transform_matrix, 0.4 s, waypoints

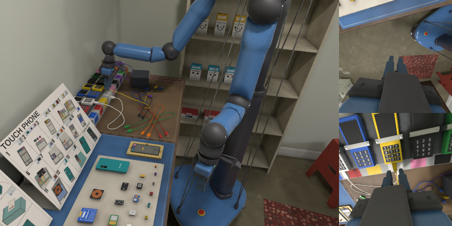R 579 -310 103, 8 -3 -100, -38 -93 0, 21. L 324 468 112, 0 0 -100, -72 -70 0, 13. Base. Camera 649 984 792, -27 -79 -55, -96 28 8
right matrix: 0.923 -0.376 0.079 0.579 -0.375 -0.927 -0.032 -0.310 0.085 0.000 -0.996 0.103; gripper: 0.021
left matrix: 0.697 -0.717 -0.001 0.324 -0.717 -0.697 -0.002 0.468 0.001 0.002 -1.000 0.112; gripper: 0.013
base: 0.000 0.000 0.000

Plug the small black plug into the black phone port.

right matrix: 0.997 0.058 0.054 0.531 0.058 -0.998 0.000 -0.251 0.053 0.003 -0.999 0.111
left matrix: 0.697 -0.717 -0.001 0.324 -0.717 -0.697 -0.002 0.468 0.000 0.002 -1.000 0.112
